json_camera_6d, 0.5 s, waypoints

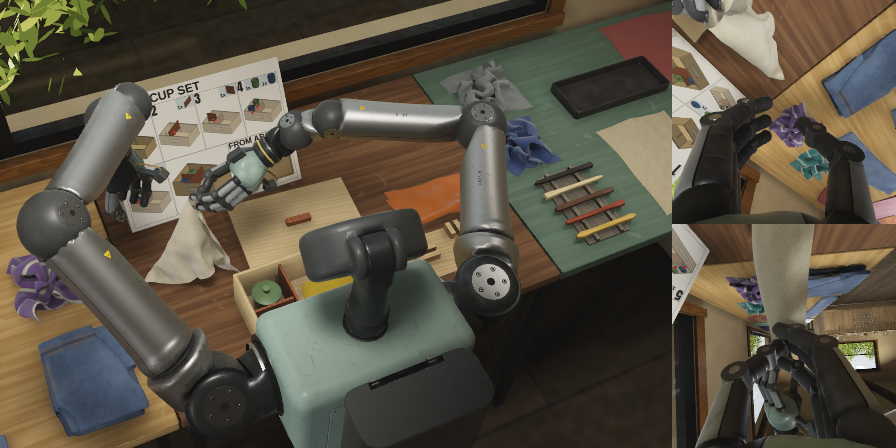R -265 -47 1698, -80 58 13, 43 72 -55, 0, tips 0 -7 146, 23 -3 145, 0 8 149, -23 -4 145. L -400 -35 1634, -5 61 79, -32 74 -59, 28, tips 0 24 145, 23 -22 146, 0 -22 147, -23 -22 146. Base. Camera 1554, 5 -62 -78
{"right": {"position": [-0.265, -0.047, 1.698], "rotation": [0.412, 0.382, 0.827, 0.432, 0.718, -0.546], "gripper": 0.000, "thumb": [0.000, -0.007, 0.146], "index": [0.023, -0.003, 0.145], "middle": [0.000, 0.008, 0.149], "ring": [-0.023, -0.004, 0.145]}, "left": {"position": [-0.400, -0.035, 1.634], "rotation": [0.945, 0.286, -0.161, -0.324, 0.738, -0.591], "gripper": 0.028, "thumb": [0.000, 0.024, 0.145], "index": [0.023, -0.022, 0.146], "middle": [0.000, -0.022, 0.147], "ring": [-0.023, -0.022, 0.146]}, "base": [0.000, 0.000, 0.000]}

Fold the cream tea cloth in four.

{"right": {"position": [-0.266, -0.056, 1.687], "rotation": [0.427, 0.369, 0.826, 0.432, 0.719, -0.545], "gripper": 0.000, "thumb": [0.000, 0.002, 0.142], "index": [0.023, -0.003, 0.145], "middle": [0.000, -0.003, 0.145], "ring": [-0.023, -0.003, 0.145]}, "left": {"position": [-0.416, -0.030, 1.627], "rotation": [0.804, 0.515, -0.297, -0.592, 0.650, -0.476], "gripper": 0.028, "thumb": [0.000, 0.024, 0.145], "index": [0.023, -0.022, 0.146], "middle": [0.000, -0.022, 0.147], "ring": [-0.023, -0.022, 0.146]}, "base": [0.000, 0.000, 0.000]}
